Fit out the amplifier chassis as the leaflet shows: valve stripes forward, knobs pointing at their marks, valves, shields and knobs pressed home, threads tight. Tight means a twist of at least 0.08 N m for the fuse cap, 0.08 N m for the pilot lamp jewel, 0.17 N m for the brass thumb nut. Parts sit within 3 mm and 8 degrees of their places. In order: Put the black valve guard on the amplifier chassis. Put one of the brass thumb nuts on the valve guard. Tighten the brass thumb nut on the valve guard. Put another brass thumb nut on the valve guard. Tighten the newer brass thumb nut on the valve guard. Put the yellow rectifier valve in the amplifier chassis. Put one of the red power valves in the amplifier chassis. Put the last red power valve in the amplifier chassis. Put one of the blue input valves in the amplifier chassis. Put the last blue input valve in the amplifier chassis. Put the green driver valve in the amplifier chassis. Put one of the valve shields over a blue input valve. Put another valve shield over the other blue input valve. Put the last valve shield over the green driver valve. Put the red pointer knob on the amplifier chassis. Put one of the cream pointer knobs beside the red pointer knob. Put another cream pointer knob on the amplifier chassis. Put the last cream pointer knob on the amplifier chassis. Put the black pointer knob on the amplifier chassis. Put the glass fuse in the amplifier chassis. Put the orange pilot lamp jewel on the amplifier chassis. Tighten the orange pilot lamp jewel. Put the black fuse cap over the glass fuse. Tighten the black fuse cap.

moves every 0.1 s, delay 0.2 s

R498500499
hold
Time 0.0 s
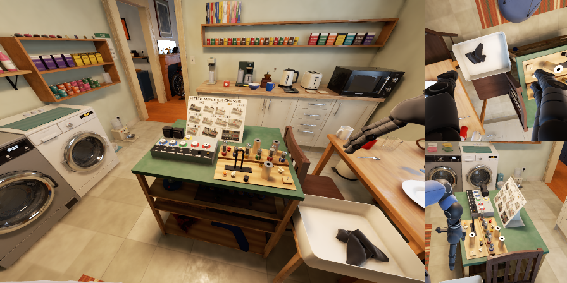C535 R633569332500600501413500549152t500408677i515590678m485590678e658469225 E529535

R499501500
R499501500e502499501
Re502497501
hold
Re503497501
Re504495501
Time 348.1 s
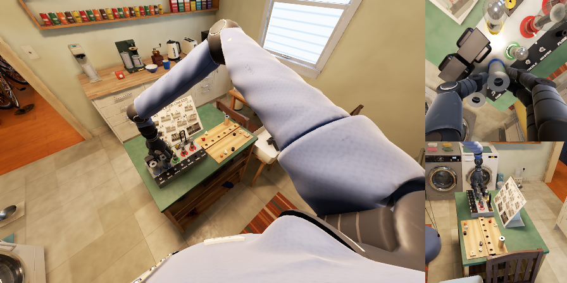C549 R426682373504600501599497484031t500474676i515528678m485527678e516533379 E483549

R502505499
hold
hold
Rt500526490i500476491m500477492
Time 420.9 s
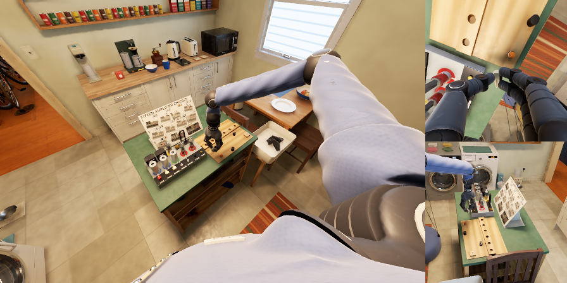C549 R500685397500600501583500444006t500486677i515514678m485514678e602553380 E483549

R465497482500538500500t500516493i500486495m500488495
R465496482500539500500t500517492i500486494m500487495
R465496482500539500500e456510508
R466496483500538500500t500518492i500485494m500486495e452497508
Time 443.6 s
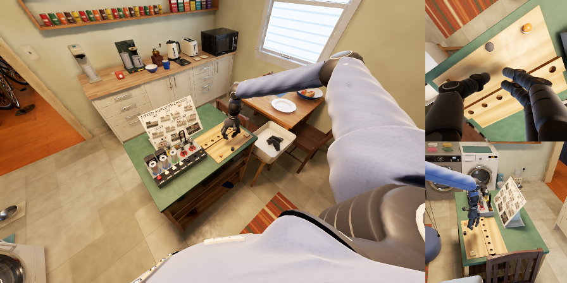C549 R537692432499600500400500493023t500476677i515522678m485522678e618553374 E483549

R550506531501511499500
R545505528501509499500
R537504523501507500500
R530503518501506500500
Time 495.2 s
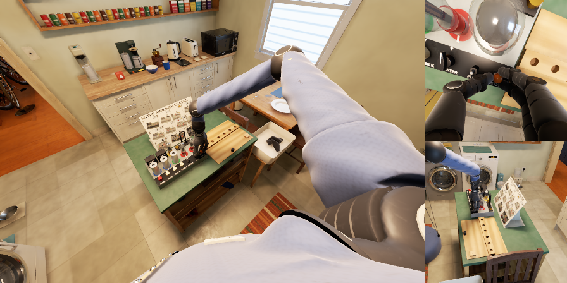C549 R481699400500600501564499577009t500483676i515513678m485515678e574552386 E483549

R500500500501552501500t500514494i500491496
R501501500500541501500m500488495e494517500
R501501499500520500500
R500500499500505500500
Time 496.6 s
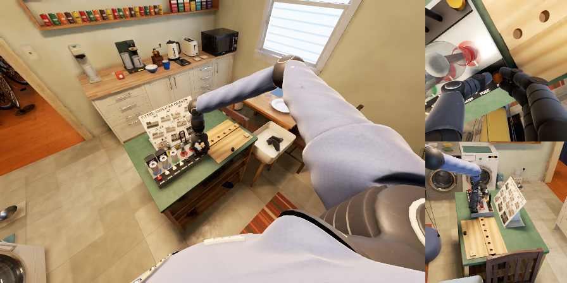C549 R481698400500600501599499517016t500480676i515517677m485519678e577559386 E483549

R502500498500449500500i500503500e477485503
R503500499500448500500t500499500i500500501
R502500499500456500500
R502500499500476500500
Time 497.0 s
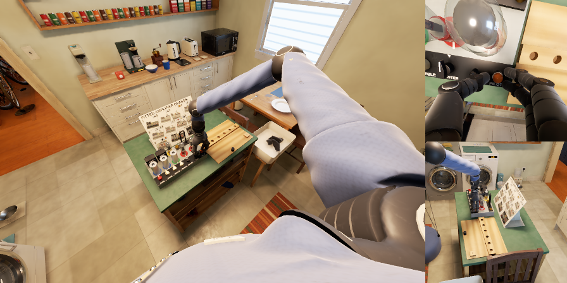C549 R481698400500600501562499579027t500475677i515525678m485524678e574552386 E483549

R502501499500492500500i500499500
hold
hold
R501500499t500505500i500494500m500496500
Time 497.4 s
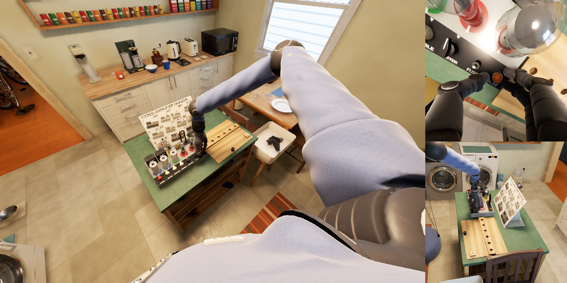C549 R482698400500600502534498594027t500475677i515524678m485524678e572548386 E483549

hold
Rt500505500i500494500m500496500
Rt500505500i500494500m500496500
Rt500505500i500494500m500496500
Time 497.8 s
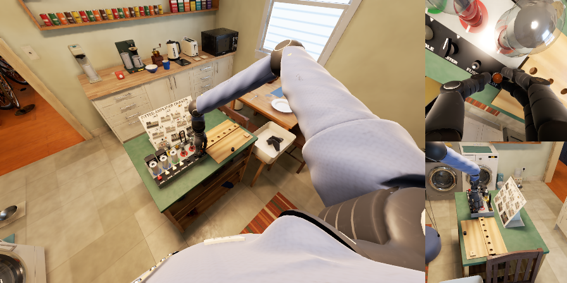C549 R481698400500600502534498594018t500479677i515519678m485520678e572548386 E483549

Rt500505500i500494499m500496500
Rt500502499i500498499m500499500
Rt500507497i500494497m500496498
Rt500512495i500490496m500492497
Rt500515493i500488495m500490496
R502501499500508500500t500514494i500490496
R502501500500527500500t500514494m500490497
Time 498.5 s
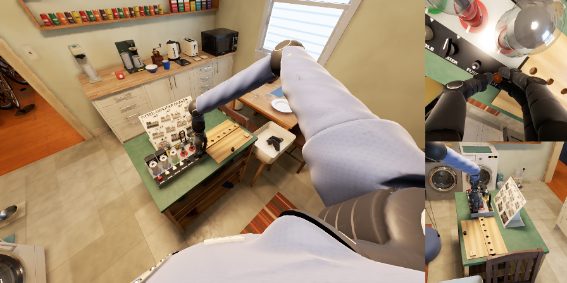C549 R481698400500600502534498594009t500483676i515514678m485517677e572548386 E483549

R501500500500544501500i500491497
R501501500500551501500e498521500
R501501500500552501500
R501501500499551500500
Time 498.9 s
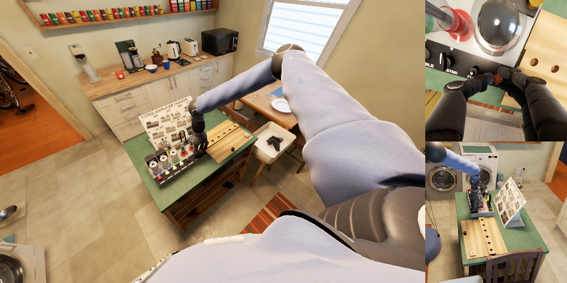C549 R481698400500600502564499577008t500484676i515512677m485516678e575552386 E483549

R501501500499548500500
R501501499500531500500
R501501498500512500500
hold
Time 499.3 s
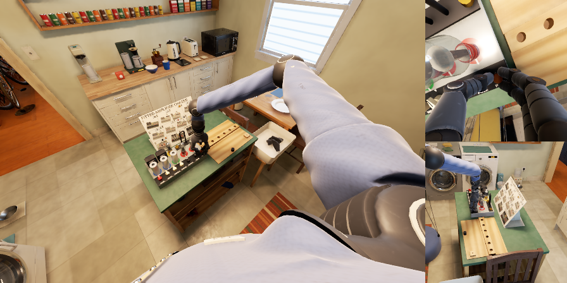C549 R481699401500600501599500514007t500484676i515512677m485516678e578560385 E483549

hold
R501500499500500500500
hold
hold
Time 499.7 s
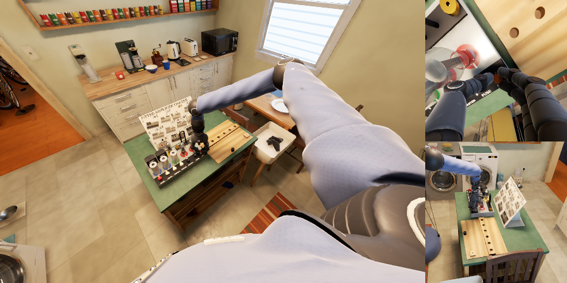C549 R481699401501600501600499503007t500484676i515512677m485516678e578561385 E483549

Ri500493498m500490496
Rt500512495i500494498m500491496
R501500498500499501500t500505498i500497499m500496499
R502501498t500499500i500501500m500501500
R502501498500498501500t500498500i500502500m500502500
R501501498500497501500t500497500i500503500m500503500
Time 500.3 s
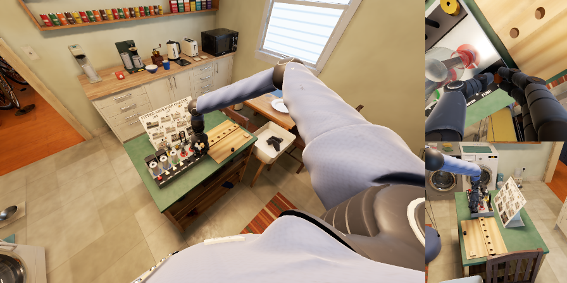C549 R481699401501600501600499503008t500484676i515513677m485516678e578561385 E483549

R501501498500482500500t500497500i500505500m500504500
R502501497500463500500t500494500i500510501m500508500
R502500497500451500500i500512501m500507500
R503500498500448500500m500503500
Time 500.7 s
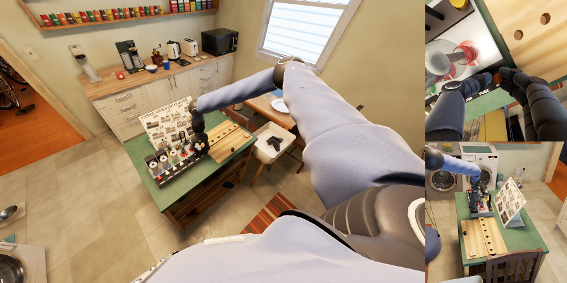C549 R481699400500600502598499521016t500480677i515516677m485520678e578560385 E483549

R502500499500449500500t500498500i500503500e476483503
R502501499500449500500i500499500
R502500499500461500500
R503500499500481500500
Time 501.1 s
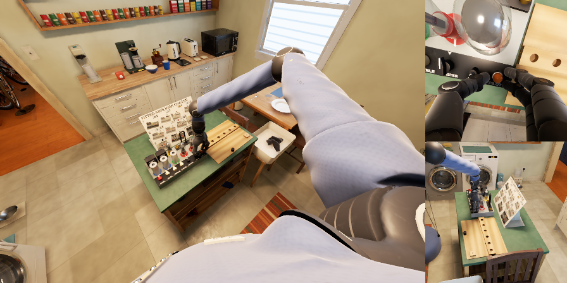C549 R481699400500600502558499582027t500475677i515526678m485524678e574553386 E483549

hold
hold
R501501499t500501500
Rt500505500i500495500m500496500
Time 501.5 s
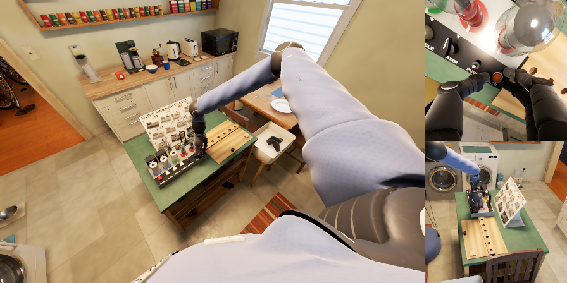C549 R482699400500600502534499594027t500475677i515524678m485524678e573549386 E483549

hold
Rt500505500i500495500m500496500
Rt500505500i500495500m500496500
Rt500505500i500495500m500496500
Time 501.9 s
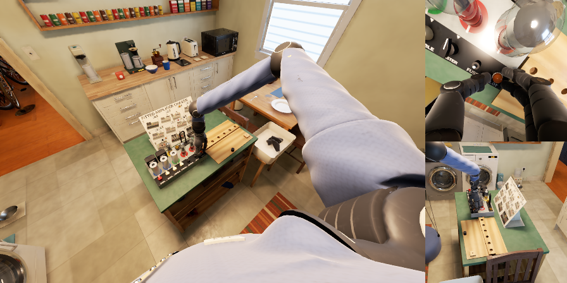C549 R481699400500600502535499594019t500479677i515520678m485521678e572549386 E483549

Rt500505500i500495500m500496500
Rt500499500i500495500m500496500
Rt500503498i500498499m500498499
Rt500509496i500495497m500495498
Rt500515494i500491496m500491496
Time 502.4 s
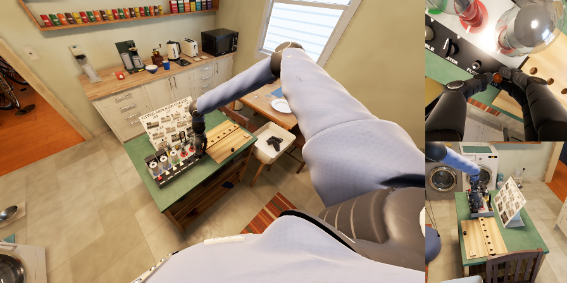C549 R481699400500600502535499594012t500482677i515515679m485517678e572549386 E483549

R501500500500513500500t500515494i500490496m500490496
R501500500500533500500
R501500500500547500500
R501500501500551500500
R501500501500552500500
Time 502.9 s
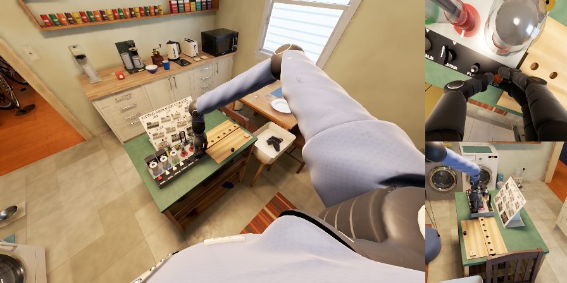C549 R481699400500600501554499584008t500485676i515513677m485516677e574552386 E483549

R501500500500552501500e495520500
R502500500500544501500
R502500499500525500500
hold
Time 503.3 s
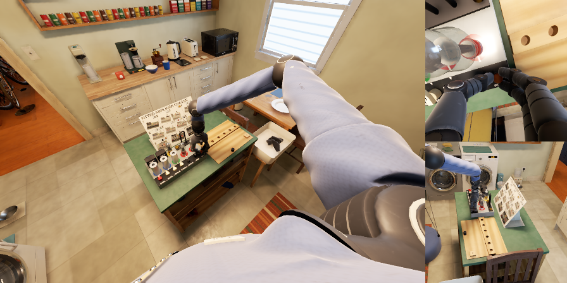C549 R481699400500600501597500525007t500485676i515513677m485516677e578559385 E483549

hold
Rt500512495i500493497m500492497
R502500498500498500500t500505498i500497499m500497499
Rt500499500i500501500m500501500
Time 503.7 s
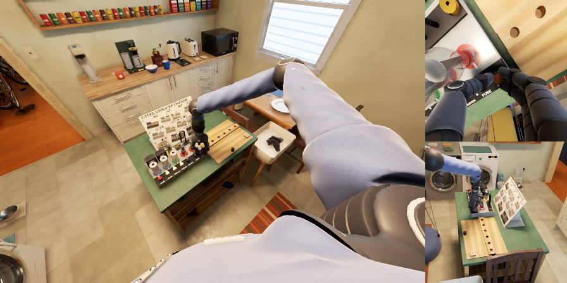C549 R481699401500600501600500502007t500485676i515513677m485516677e579561385 E483549

R502500498500494500500t500498500i500502500m500502500
R502501498500478500500t500498500i500503500m500503500
R501501498500459500500t500497500i500504500m500504500
R501501498500450500500t500493499i500508500m500506500
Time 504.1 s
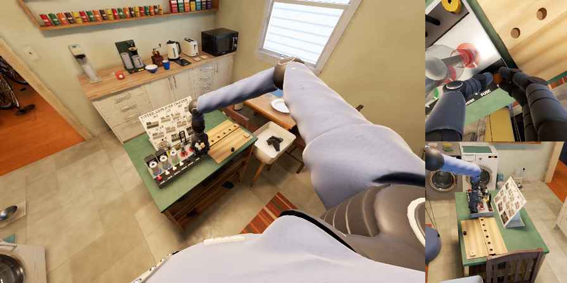C549 R481698401500600501600500509012t500482677i515515677m485517677e578560385 E483549

R502500498500448500500t500494500i500509501
R503500498500448500500i500506500e477483503
R502500499500449500500i500502500
R502500499500465500500m500500501
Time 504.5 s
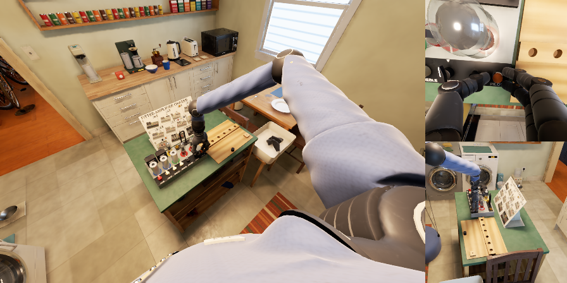C549 R481699400500600501569499573025t500475676i515523678m485523677e575555386 E483549

R502501499500486500500m500500501
hold
hold
R502500499500500500500t500502500i500498500m500497500
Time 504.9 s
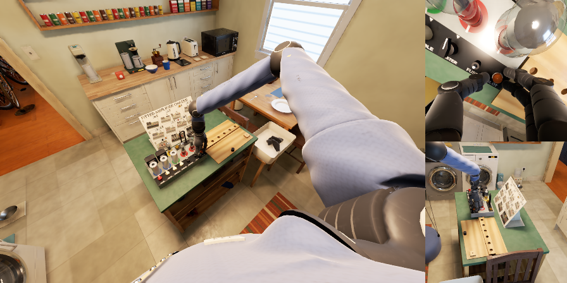C549 R482699400500600501534499594027t500475677i515524678m485524678e572549386 E483549

Rt500505500i500496500m500494500
Ri500496500
Rt500505500i500496500m500494500
Rt500505500i500496500m500494500
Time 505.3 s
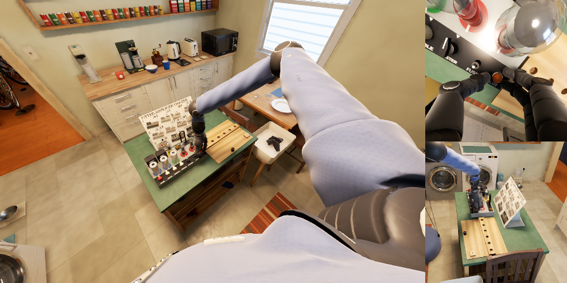C549 R482699400500600501534499594020t500478677i515522678m485520678e572549386 E483549

Rt500505500i500496500m500498499
Rt500499500i500496500m500500499
Rt500499499i500496500
Rt500504499i500499500m500497500
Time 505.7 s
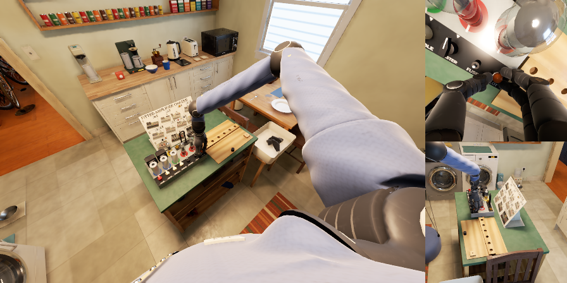C549 R482699400500600501534499594013t500482677i515517678m485517678e572549386 E483549

Rt500511497i500495498m500493498
R501501499500501500500t500513496i500493497m500490497
R501501500500513500500i500492497
R501501500500528501500t500511496i500492497m500491497
R501501500500534501500t500513495i500491497m500490497
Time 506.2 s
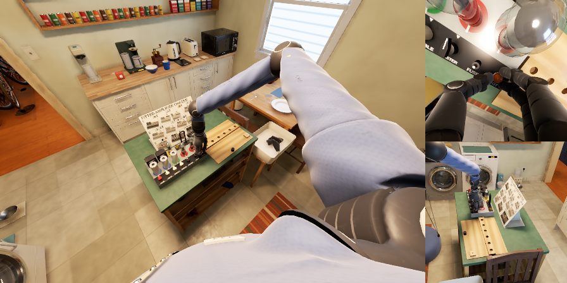C549 R481699400501600501536499593009t500484677i515516678m485515678e572549386 E483549

R501501500500533500500t500514494i500490496m500489496
R501501500500532500500t500515493m500488495
R501501500500531500500
R501501500500531500500
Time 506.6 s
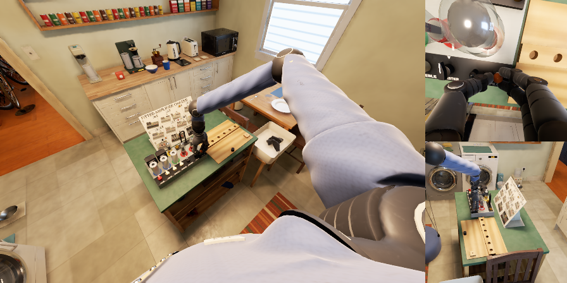C549 R481699400500600501571499571008t500484677i515515677m485514678e575554386 E483549

R501500500501531500500
R501500501501531500500e493513500
R502500501500530501500
R501500499500500500500
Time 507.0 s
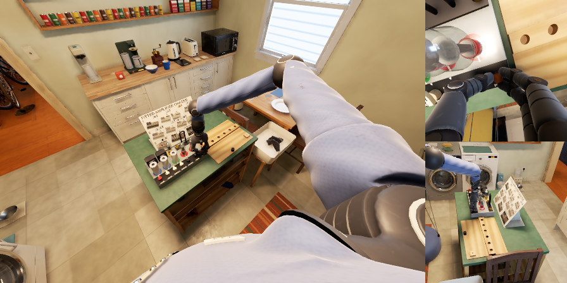C549 R481699400500600502596499527007t500485676i515514677m485514678e577559386 E483549

Ri500494497
hold
hold
hold
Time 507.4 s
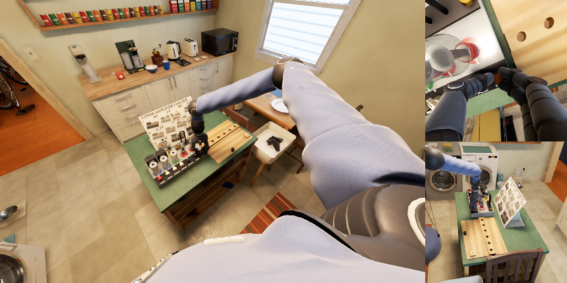C549 R481699400501600501598499522007t500485676i515514677m485515678e577560386 E483549

hold
R502500499500503501500
R502500499500505501500
R502500499500504500500
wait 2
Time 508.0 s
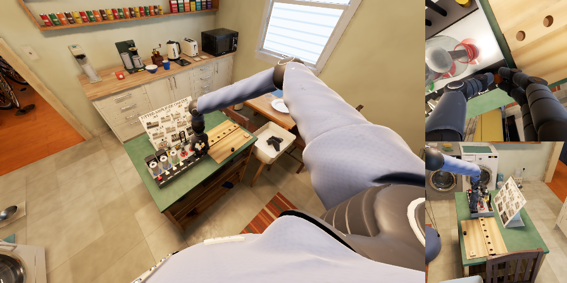C549 R481699400500600501598500518007t500485676i515514677m485515678e578561385 E483549

Rt500511495i500495498m500490496
Rt500504499i500498500m500497499
Rt500499500i500501500m500501500
Rt500498500i500502500m500502500
Rt500497500i500504500m500503500
Rt500496500i500505500m500504500
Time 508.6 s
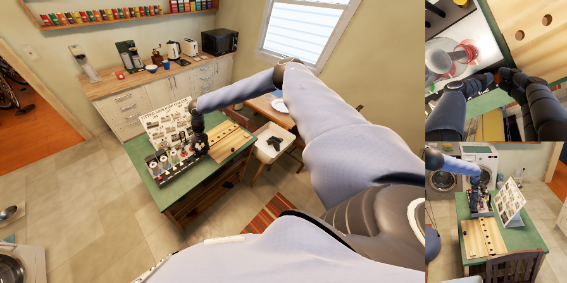C549 R481699400501600501599499517010t500483677i515514677m485516678e578561385 E483549

Rt500490499i500511500m500510500
Rt500492500i500510501m500508500
Ri500506501
hold
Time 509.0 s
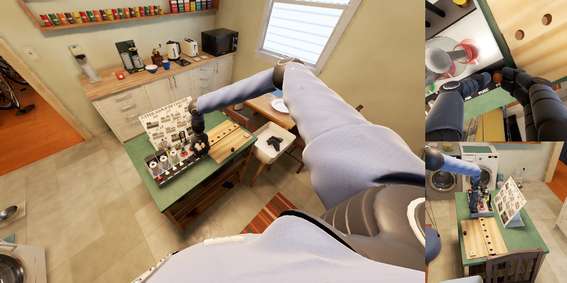C549 R481699400501600501599499517025t500475676i515523677m485523678e578561385 E483549

R501499499
R501494499
R503486499
R510475501500499500500
R520469504500498500500
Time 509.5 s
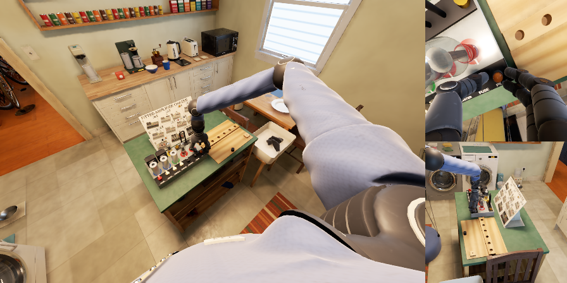C549 R481698400501600501599499517031t500473677i515526678m485526678e578560385 E483549

R538479509500496500500
R555497514500494500500
R563509517499493500500e533499493
R563514517499493500500e531502491
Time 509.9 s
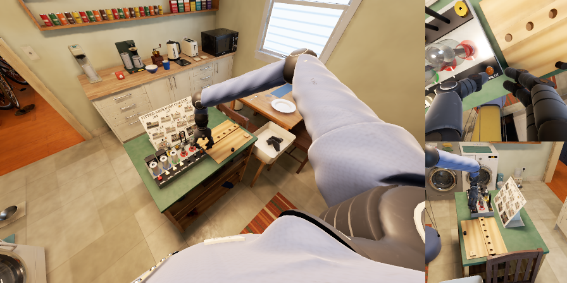C549 R489687402500600502598499520031t500473677i515526678m485526678e588553384 E483549

R561515516500493500500e529503491
R560516514500493500500
R554513513500493500500
R546512511500494500500
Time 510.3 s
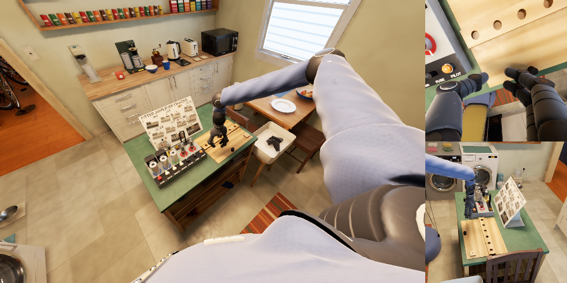C549 R514692409500600501595500530031t500473677i515526678m485526678e607552378 E483549

R538510509500496500500
R529508507500497500500
R520505504
R512503502
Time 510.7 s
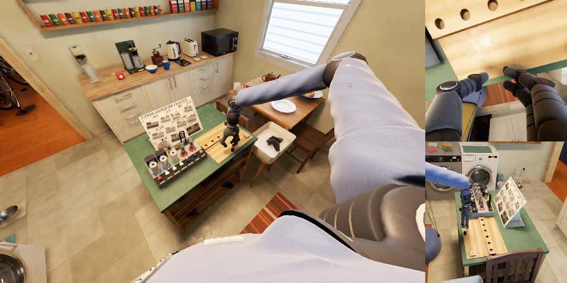C549 R533697415500600500593500538031t500473677i515526678m485526678e620553373 E483549

R507502500
R504501500501499500500
R502501499
R501501499500500500500
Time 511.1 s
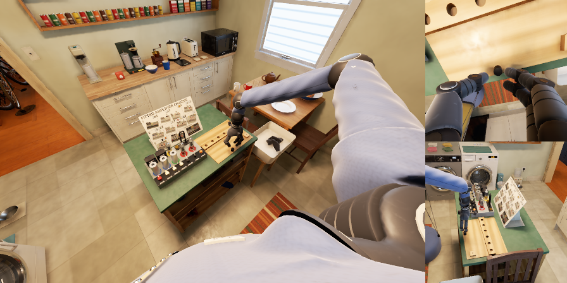C549 R539698416500600500592500539031t500473677i515526678m485526678e623554371 E483549

hold
hold
hold
hold
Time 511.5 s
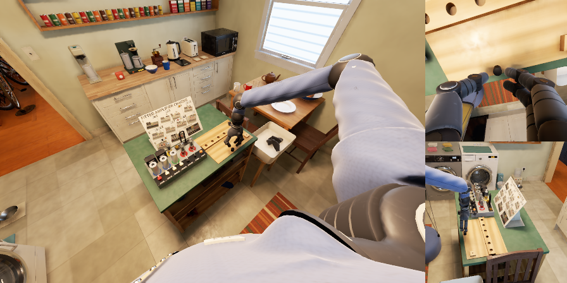C549 R539698416500600501592500540031t500473677i515526678m485526678e623554371 E483549

R502505499
R503510499
R503518498
R502522499500501500500
R502522499
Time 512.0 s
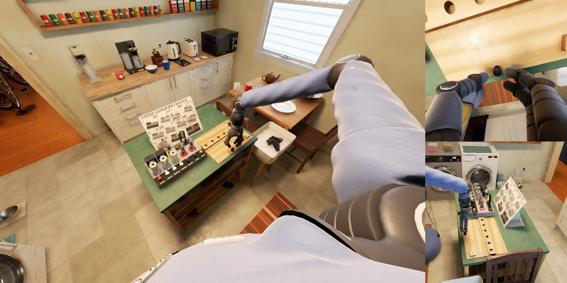C549 R539700416500600501592500540031t500473677i515526678m485526678e623555372 E483549

R502518499
R502512499
R501508499
hold
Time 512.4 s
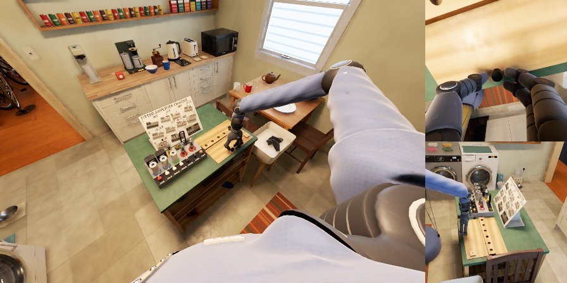C549 R540709416500600500592499539031t500473677i515526678m485526678e621560372 E483549

hold
hold
Rt500505500i500495500m500496500
hold
Rt500505500i500495500m500496500
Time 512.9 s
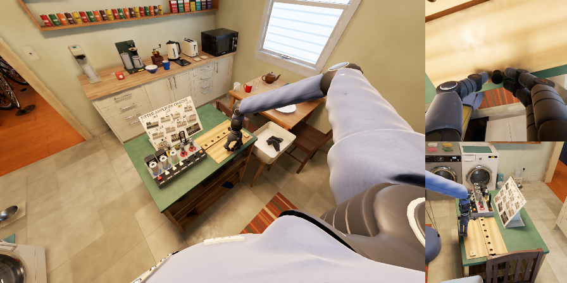C549 R540710416500600501592499539031t500473677i515526678m485526678e621561372 E483549

Rt500505500i500495500m500496500
Rt500505500i500495500m500496500
Rt500505500i500495500m500496500
Rt500500499i500495500m500499500
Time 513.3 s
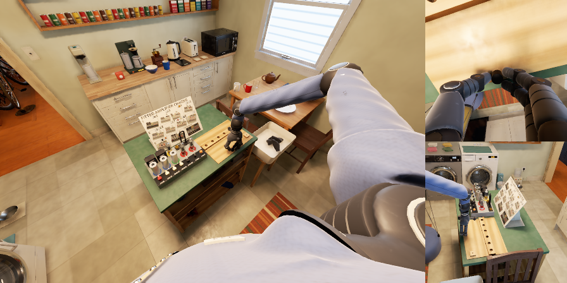C549 R540710416500600501592499539020t500479677i515521678m485522678e621561372 E483549

Rt500505498i500497499m500497499
Rt500511496i500493497m500493497
Rt500511496i500494497
R501498499
